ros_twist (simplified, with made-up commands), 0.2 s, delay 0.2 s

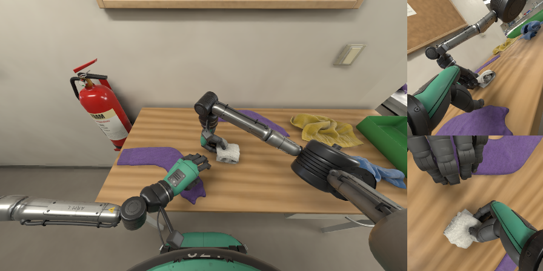R 458 -74 854, -2 -71 -70, 3 70 -71, 7, tips 16 37 124, 21 59 125, 4 58 125, -13 54 122, -28 55 109. L 331 5 885, 44 -41 -80, -59 54 -60, 44, tips 15 -17 125, 21 -76 125, 4 -76 125, -13 -76 121, -28 -79 109. Base. Head 0 43. Camera 126 0 1316, 66 0 -75, 0 -100 0

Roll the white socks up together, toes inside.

right_twist: {linear: {x: 0.000, y: 0.001, z: 0.002}, angular: {x: 0.08, y: 0.00, z: 0.00}}
right_gripper: {position: 0.020}
right_thumb: {thumb_x: -0.002, thumb_y: -0.021, thumb_z: -0.003}
right_index: {index_x: -0.002, index_y: 0.020, index_z: 0.000}
right_middle: {middle_x: 0.000, middle_y: 0.024, middle_z: -0.002}
right_ring: {ring_x: 0.000, ring_y: 0.016, ring_z: 0.000}
right_little: {little_x: 0.000, little_y: 0.019, little_z: 0.000}
left_twist: {linear: {x: 0.000, y: 0.000, z: 0.000}, angular: {x: 0.00, y: 0.00, z: 0.00}}
left_gripper: {position: 0.044}
left_thumb: {thumb_x: 0.000, thumb_y: 0.000, thumb_z: 0.000}
left_index: {index_x: 0.000, index_y: 0.000, index_z: 0.000}
left_middle: {middle_x: 0.000, middle_y: 0.000, middle_z: 0.000}
left_ring: {ring_x: 0.000, ring_y: 0.000, ring_z: 0.000}
left_little: {little_x: 0.000, little_y: 0.000, little_z: 0.000}
cmd_vel: {linear: {x: 0.000, y: 0.000}, angular: {z: 0.00}}
head: {pan: 0.00, tilt: 0.00}
